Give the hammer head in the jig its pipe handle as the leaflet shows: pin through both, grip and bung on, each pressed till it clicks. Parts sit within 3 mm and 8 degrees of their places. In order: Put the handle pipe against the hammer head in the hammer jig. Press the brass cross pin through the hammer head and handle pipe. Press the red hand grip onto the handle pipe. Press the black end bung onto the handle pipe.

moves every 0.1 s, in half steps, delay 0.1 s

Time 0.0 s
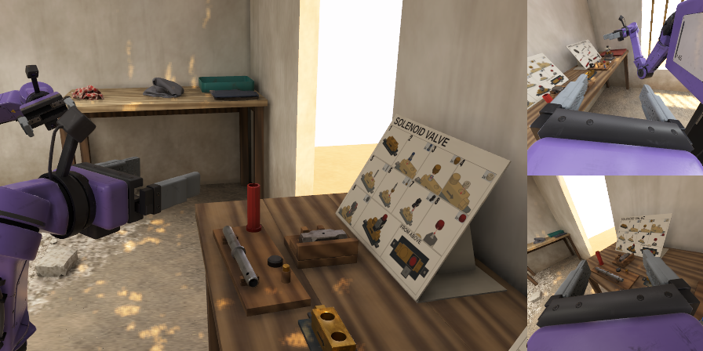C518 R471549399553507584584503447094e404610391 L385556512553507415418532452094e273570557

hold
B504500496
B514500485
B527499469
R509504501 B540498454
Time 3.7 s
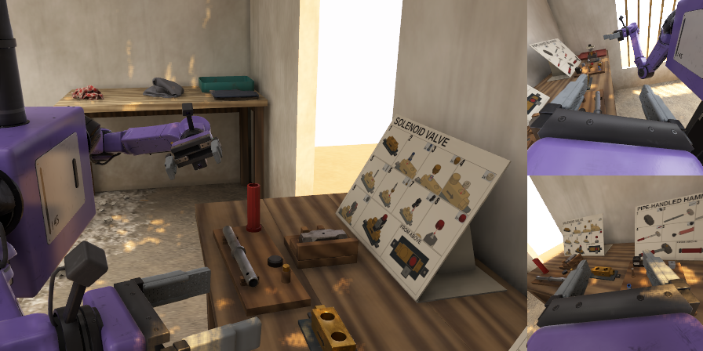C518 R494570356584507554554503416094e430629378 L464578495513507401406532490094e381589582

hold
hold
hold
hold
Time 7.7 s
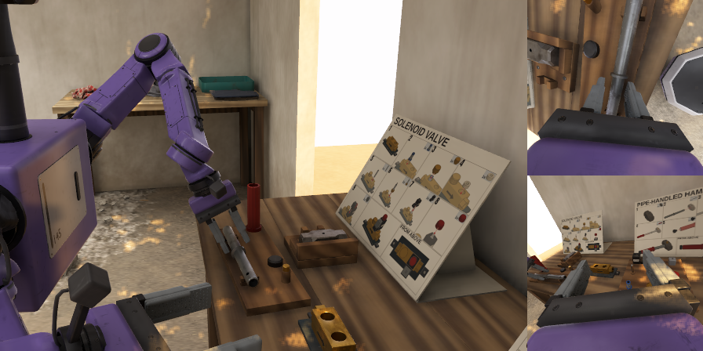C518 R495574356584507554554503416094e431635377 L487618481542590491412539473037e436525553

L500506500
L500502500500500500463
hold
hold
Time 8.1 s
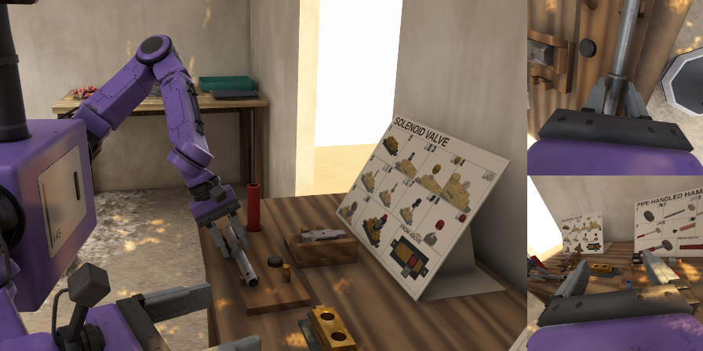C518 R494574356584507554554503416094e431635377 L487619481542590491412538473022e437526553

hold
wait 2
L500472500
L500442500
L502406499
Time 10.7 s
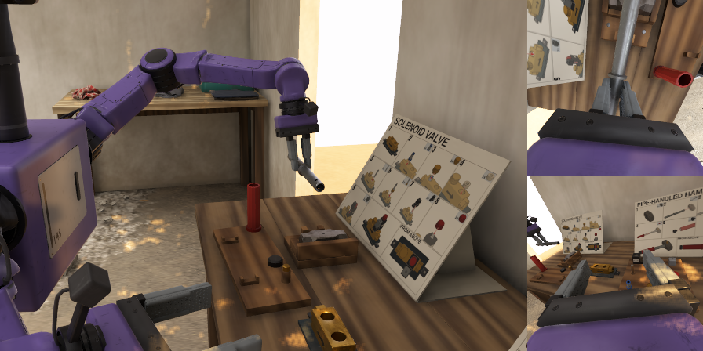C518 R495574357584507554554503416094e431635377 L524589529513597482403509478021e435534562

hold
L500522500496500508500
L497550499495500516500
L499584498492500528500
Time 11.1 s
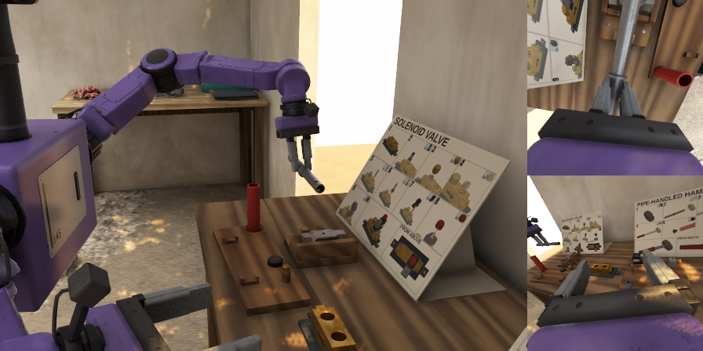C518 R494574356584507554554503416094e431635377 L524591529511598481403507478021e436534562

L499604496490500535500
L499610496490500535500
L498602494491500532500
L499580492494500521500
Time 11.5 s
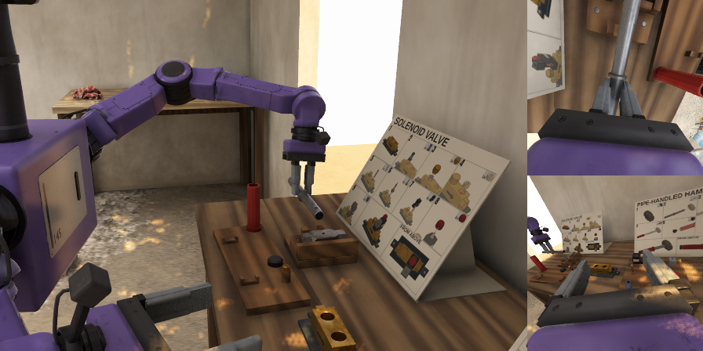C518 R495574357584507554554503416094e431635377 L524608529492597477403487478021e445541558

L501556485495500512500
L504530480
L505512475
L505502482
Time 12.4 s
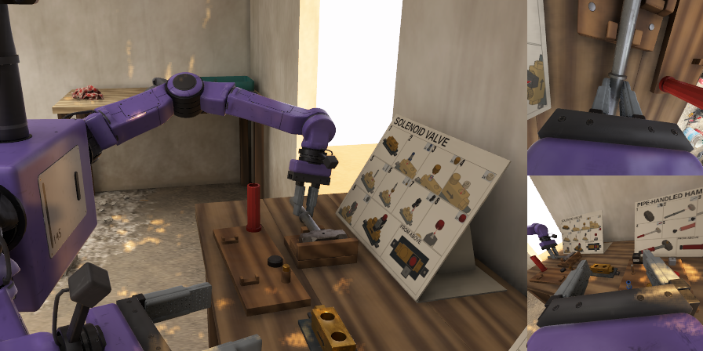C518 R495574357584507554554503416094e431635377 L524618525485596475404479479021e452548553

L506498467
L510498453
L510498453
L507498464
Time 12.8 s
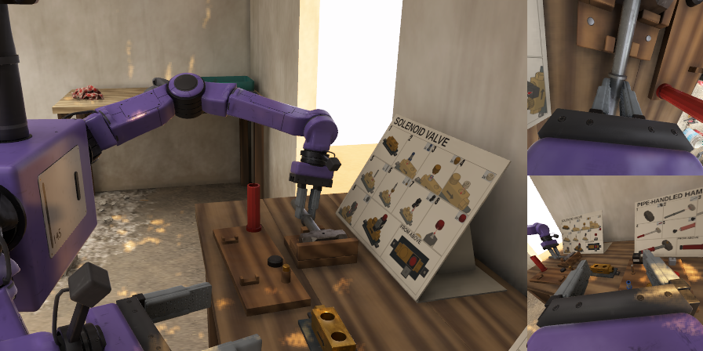C518 R495574357584507554554503416094e431635377 L526618519485596475405479479021e453548551

hold
hold
hold
hold
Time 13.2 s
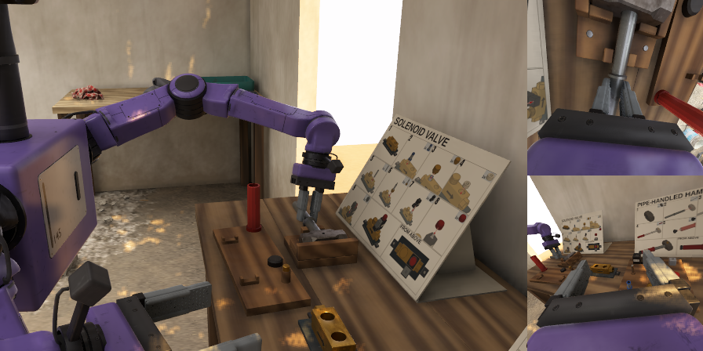C518 R495574357584507554554503416094e431635377 L526618517485596475404479479021e454549549

L501500496500500500517
hold
hold
hold
L499496503
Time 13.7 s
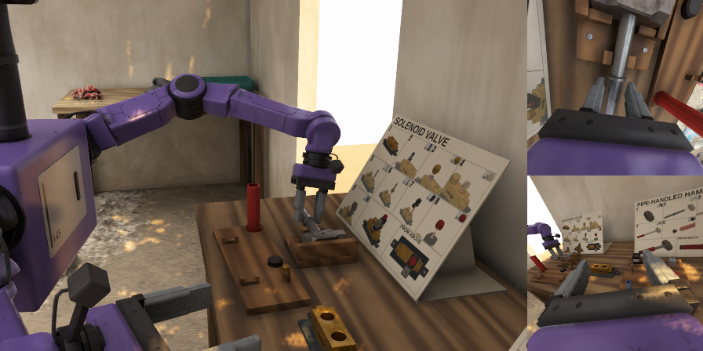C518 R494574356584507554554503416094e431635377 L526618516485596475404479479038e454549548

L502468506
L503442503502502499500
L498436480507512496500e494462481
L489450453514526491497e493454473
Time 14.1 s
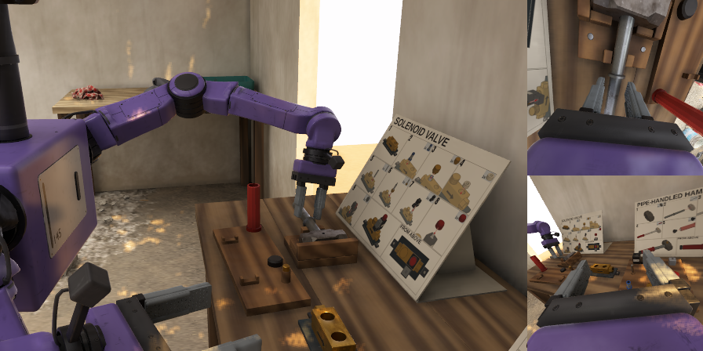C518 R495574357584507554554503416094e431635377 L527614516485596475404479479038e454547548

L483472432519536488500e494456468
L479486423520540485500e497460465
L479494421520540485500
L481494420520540485500
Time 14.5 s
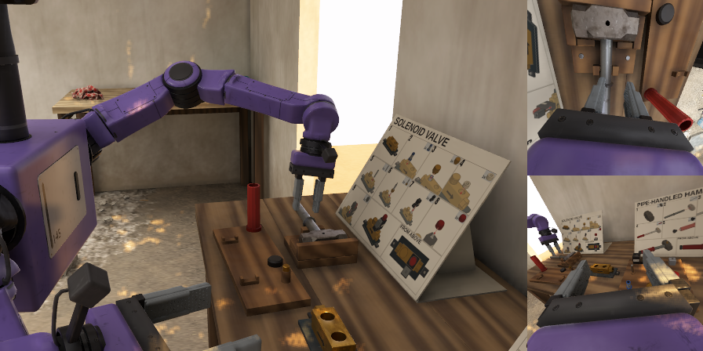C518 R495574356584507554554503416094e431635377 L524608507488598486401487494035e453540543

L481494420522540484500
L483494419522542484500
L482494418522542484500
L482494418521542487497
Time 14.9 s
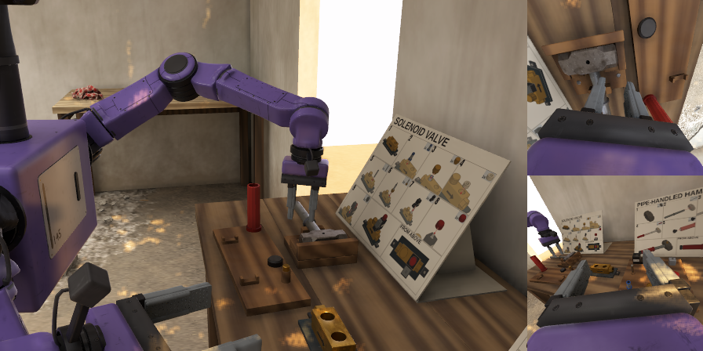C518 R495574357584507554554503416094e431635377 L521607494496600501401495516035e453535536

L483494419521540487500
L483494419520540485500
L482494418520540485500
L482492418522540484500
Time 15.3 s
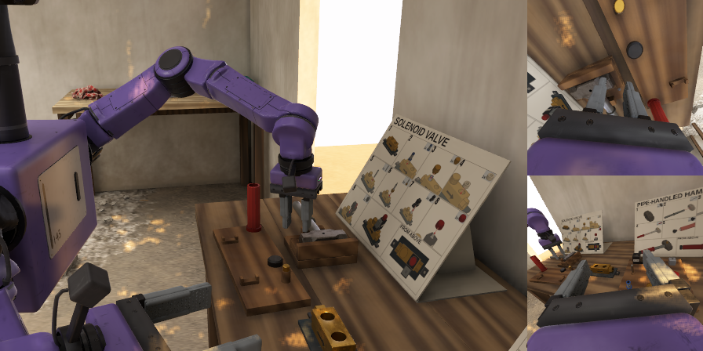C518 R495574356584507554554503416094e431635377 L518606480505599513408500539032e453531526

L484492417522540484500
L485492419520540485500
L488494430517534488500
L489496445513528489500
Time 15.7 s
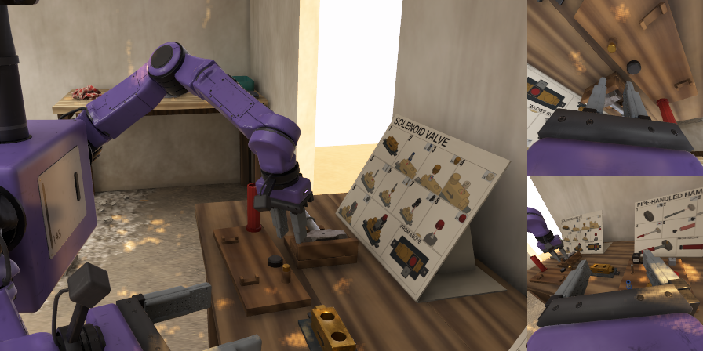C518 R495574356584507554554503416094e431635377 L515604467518596523420501560032e452528515

L491496459510522493500
L493496466508516493500
L495498478505510496500
hold
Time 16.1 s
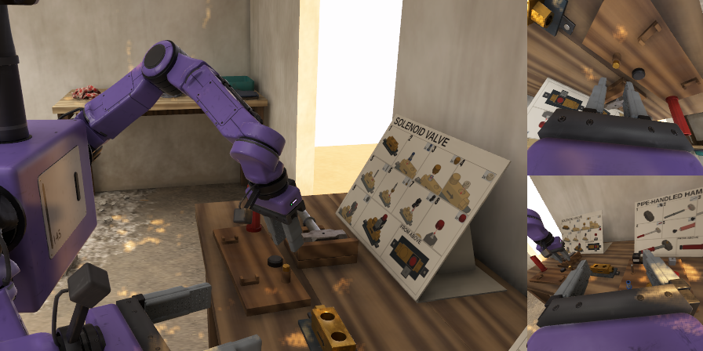C518 R495574356584507554554503416094e431635377 L514604459526593526428501570032e451527508

hold
hold
L501524502500502500500
L501548502e510514493
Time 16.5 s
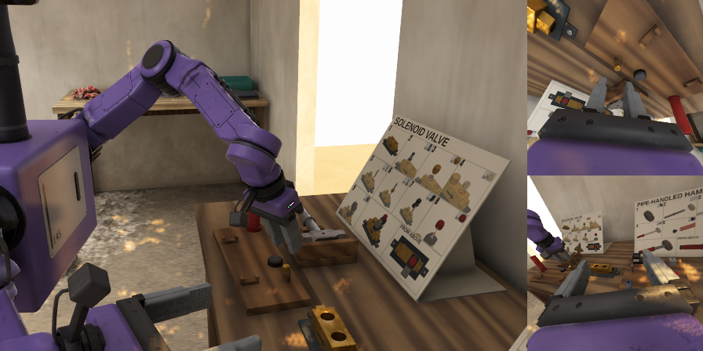C518 R495574356584507554554503416094e431635377 L513604457528592527431500572032e451527507

L501564502502502499500
L499560503
L499540503
L498520501
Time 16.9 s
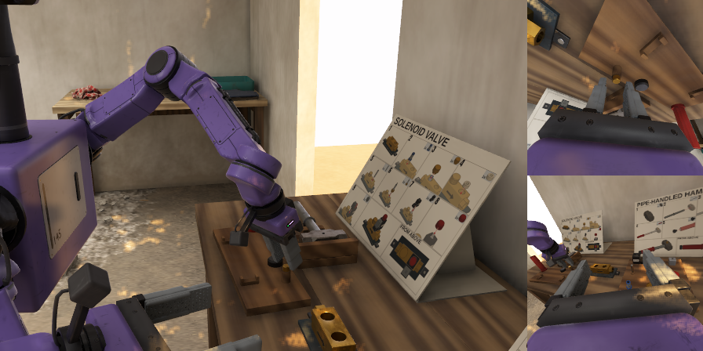C518 R495574356584507554554503416094e431635377 L513613457528592527431500573032e453530506

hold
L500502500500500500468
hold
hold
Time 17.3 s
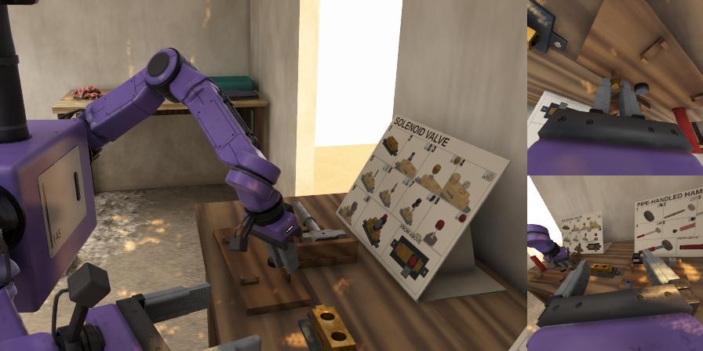C518 R495574356584507554554503416094e431635377 L513615457529592527431500573013e454531506

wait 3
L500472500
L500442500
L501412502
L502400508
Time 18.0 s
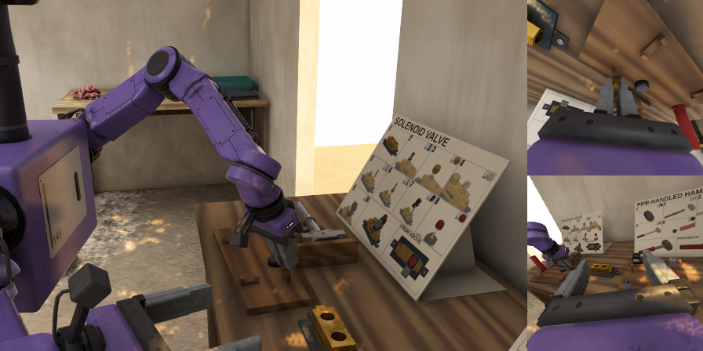C518 R495574356584507554554503416094e431635377 L513611457529592527431500573013e453529506

L519412532
L540432559
L560462588
L569482604
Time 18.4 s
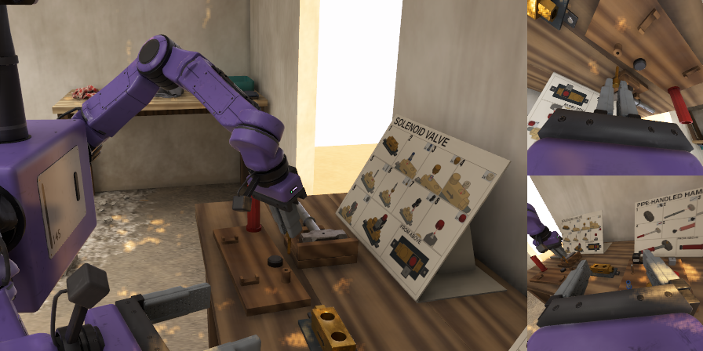C518 R494574356584507554554503416094e431635377 L516597461529592527431500573012e449524509

L574494613
L573500609
L561514592
L545526570
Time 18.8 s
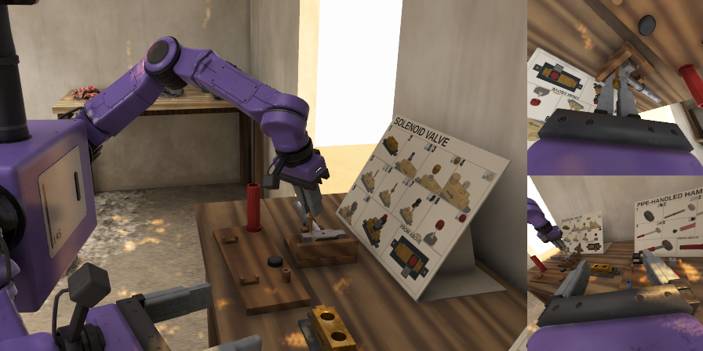C518 R495574356584507554554503416094e431635377 L528594479528592527431500573012e451526518

L526524542
L512514519
hold
hold
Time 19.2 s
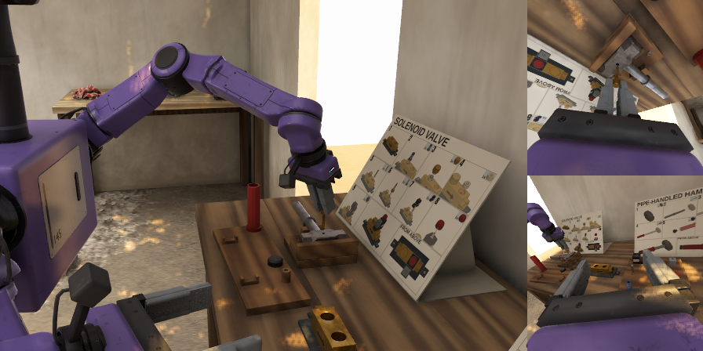C518 R495574357584507554554503416094e431635377 L534598488528592527431500573012e453529522

hold
hold
L500508500
L500516500499500498500
L498522501
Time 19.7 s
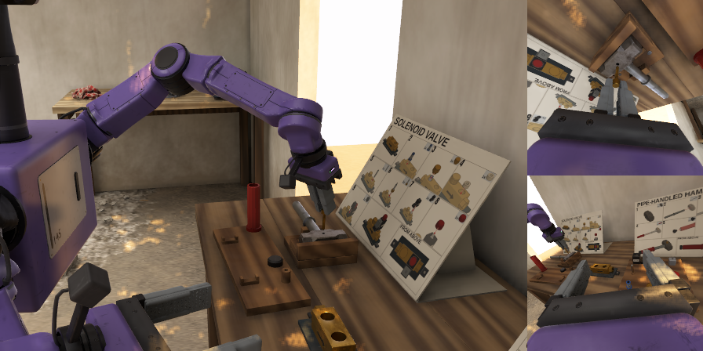C518 R495574356584507554554503416094e431635377 L534598488529592527431500573012e453529522

L498524501
L498524501499500498500e501502497
L500522500
L500514500
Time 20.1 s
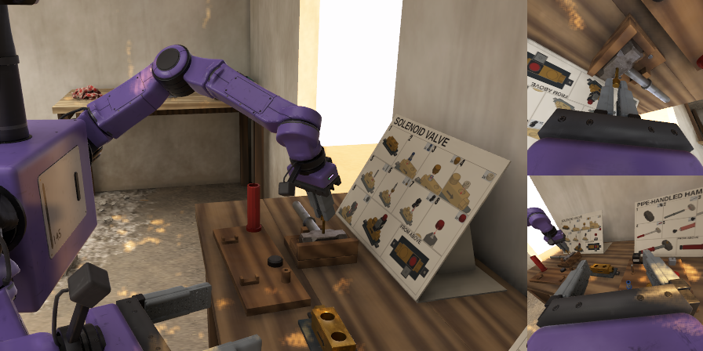C518 R495574356584507554554503416094e431635377 L534602488529592527431501573012e453530522

hold
hold
L500502500500500500500
hold
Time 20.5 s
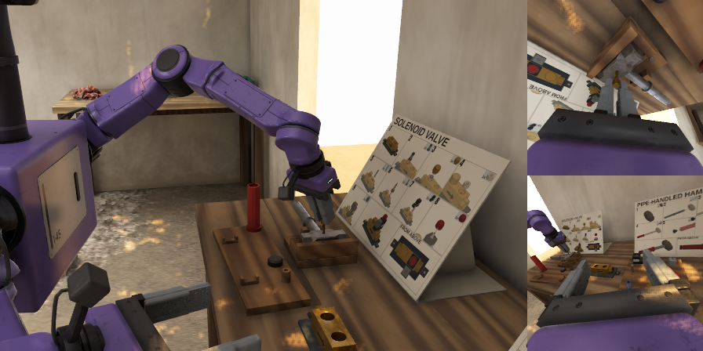C518 R494574356584507554554503416094e431635377 L534604488530591527431501573012e453530522

hold
L500514500
L500526500
L500536500
L500540500
L500544500
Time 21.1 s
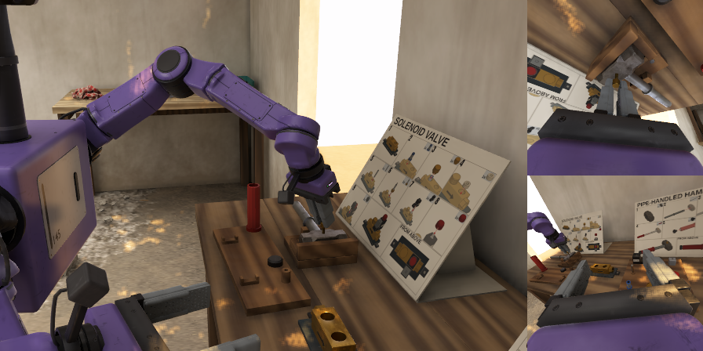C518 R494574356584507554554503416094e431635377 L534606488531591527431501573012e454531522

L503548501
L501540502
hold
hold
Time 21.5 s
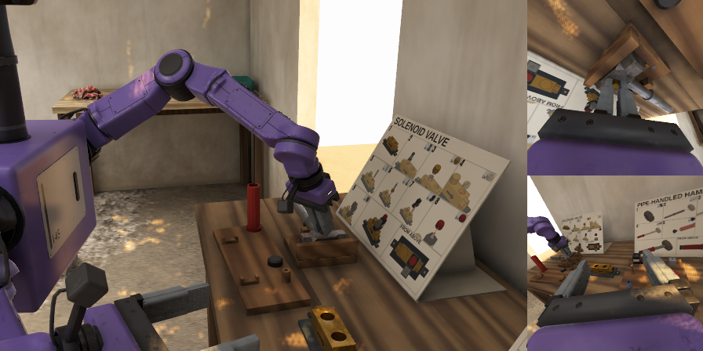C518 R494574356584507554554503416094e431635377 L534610488531591527431502573013e455533522

hold
L501508502
L501498502
L501496502
hold
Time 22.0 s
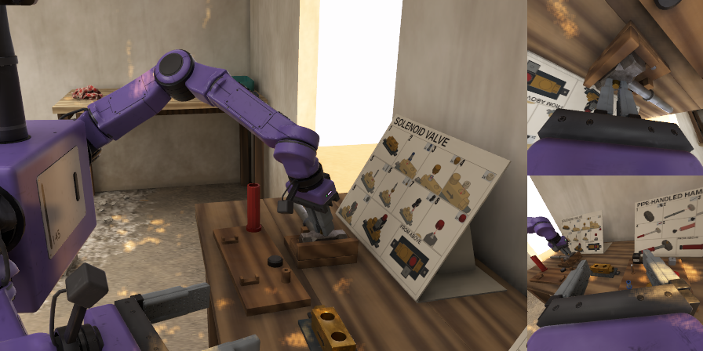C518 R494574356584507554554503416094e431635377 L534610488531591527431502573013e455533522

hold
hold
L500496500501500497518
hold
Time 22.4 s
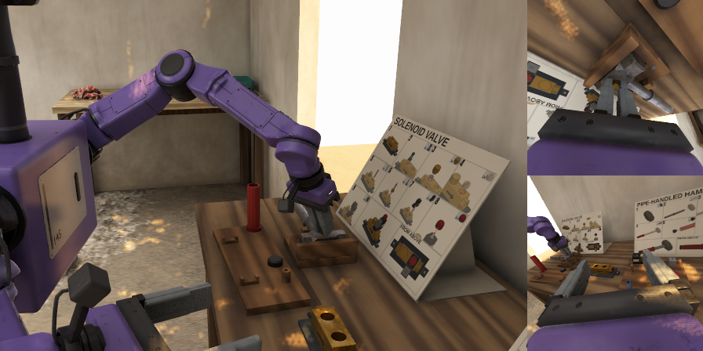C518 R495574356584507554554503416094e431635377 L534610488530592527431501573013e455533522

L500496500
L500500500500500500500
L500482500500500500507
L497450503
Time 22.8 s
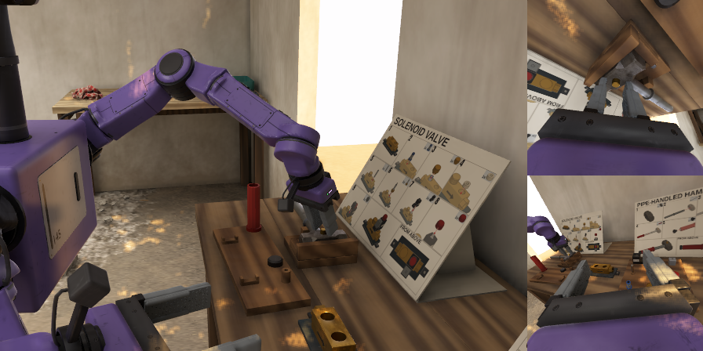C518 R495574356584507554554503416094e431635377 L534609488531591527431502573038e455532522

L485414511500494500508
L466394526502488499500
L443402544502480499500
L418426564504472501500
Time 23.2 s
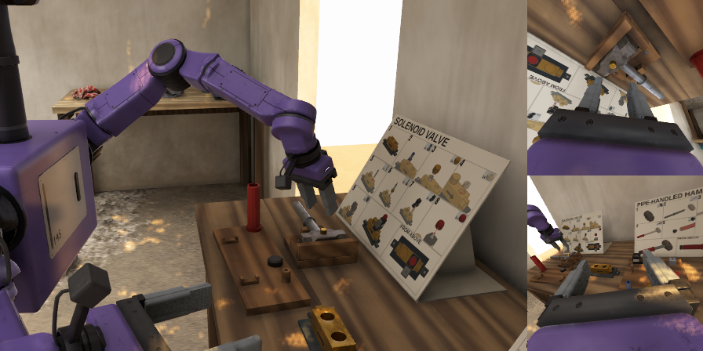C518 R495574356584507554554503416094e431635377 L531596490530591529429502570046e451527524

L399456578504464501500
L388480588504460501500
L384494590504460499503e425456560
L384500590504460499500
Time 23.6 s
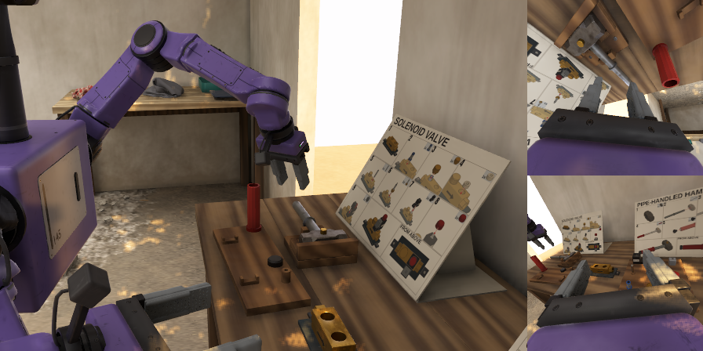C518 R495574356584507554554503416094e431635377 L515588503525590536416501555046e440518533

L395502580504464501500
L412502566504468501500
L437502547504478501500
L464502526503486501500
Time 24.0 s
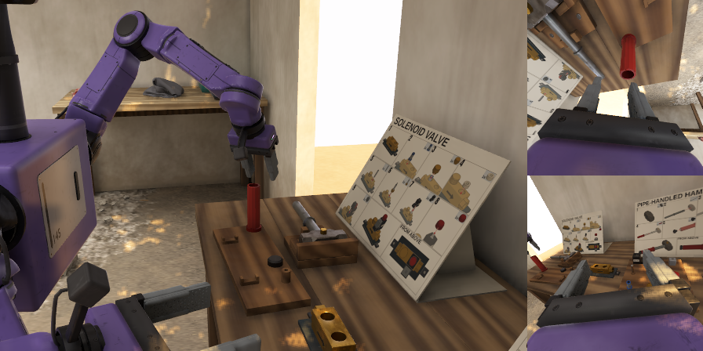C518 R494574357584507554554503416094e431635377 L499588516518589542407501538049e428513542

hold
hold
hold
hold
L501522502
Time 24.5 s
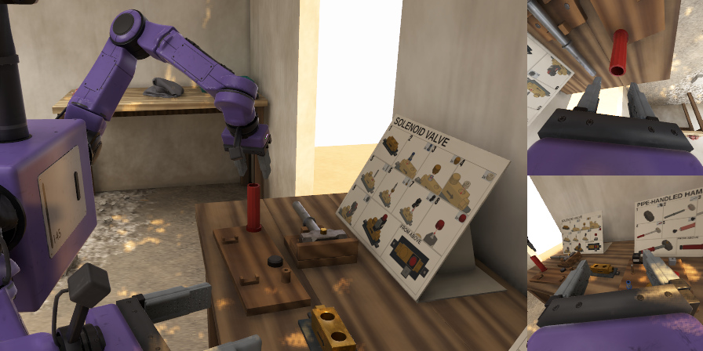C518 R495574356584507554554503416094e431635377 L496588518516589543406500534049e425512544

L501546502
L501568504
L501576504
L501568502
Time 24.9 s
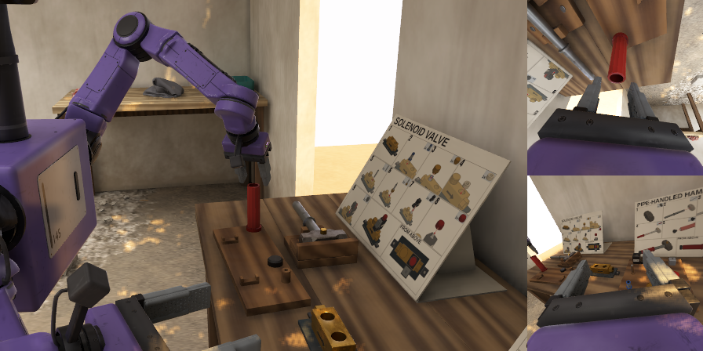C518 R494574356584507554554503416094e431635377 L496594518516589543406500534049e428514544

L500554500
L499532498500502500500
hold
L500506500
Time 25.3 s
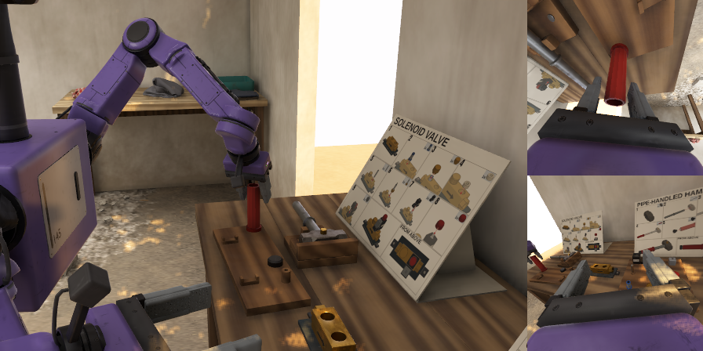C518 R495574356584507554554503416094e431635377 L496604519515589543406500534049e432517545

L500502500500500500460
L500500500500500500460
L500500500500500500466
hold
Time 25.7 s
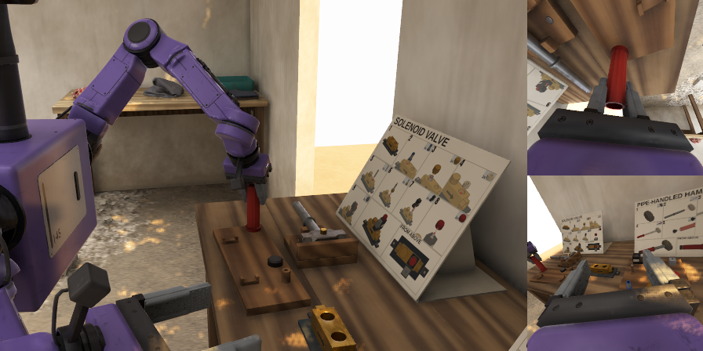C518 R495574356584507554554503416094e431635377 L496605519516589543406500534030e433517545

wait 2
L500468500
L501440502498498501500
L505436515487496500500
L507456529475492502500
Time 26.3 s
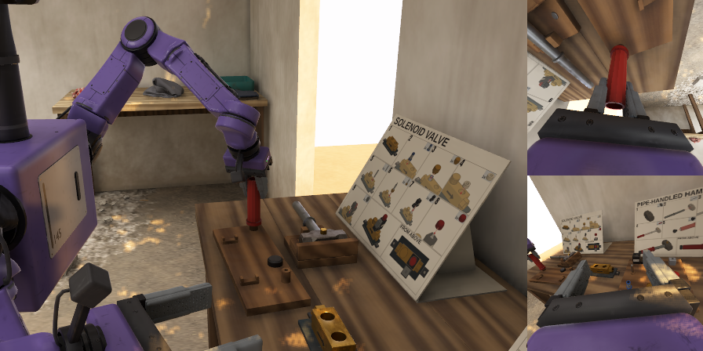C518 R495574356584507554554503416094e431635377 L496599519515589543406500534030e431516545

L512486544463490501500
L516508551457488503500
L517522553454488502500
L516526551454486502500
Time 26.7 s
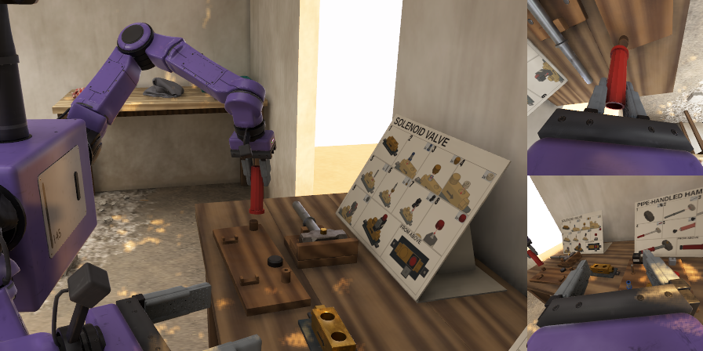C518 R495574356584507554554503416094e431635377 L498596524513595527404505529030e425519556

L516526550454486502500
L516526551454486502500
L517526553454488502500
L516524551454488502500
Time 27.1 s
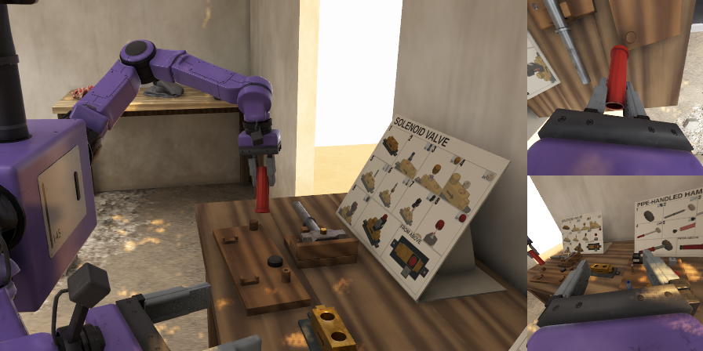C518 R495574356584507554554503416094e431635377 L501601534510600499402510518030e422530568

L516522551454488502500
L518522551454486502500
L518522551454486502500
L519522553453486503500
